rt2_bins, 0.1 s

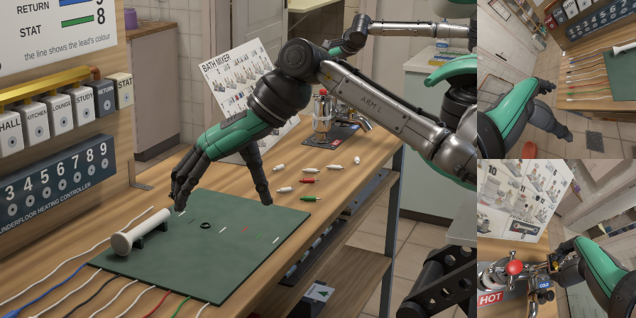R 554 -575 161, 0 -21 -98, 85 -52 11, 18, tips 15 31 124, 24 63 125, 7 65 125, -10 41 57, -22 41 51. L 312 493 274, 1 0 -100, -88 -47 -1, 96, tips 15 12 123, 21 -106 124, 4 -106 125, -13 -107 122, -28 -104 102. Base. Camera -101 1195 648, 45 -81 -36, -88 -48 0

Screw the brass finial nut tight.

0 127 128 128 128 130 131 243 128 122 130 129 130 129 129 132 130 129 128 128 128 128 128 128 128 128 128 128 128 0 128 128 128 128 128 128 128 128 128 128 128 128 128 128 128 128 128 128
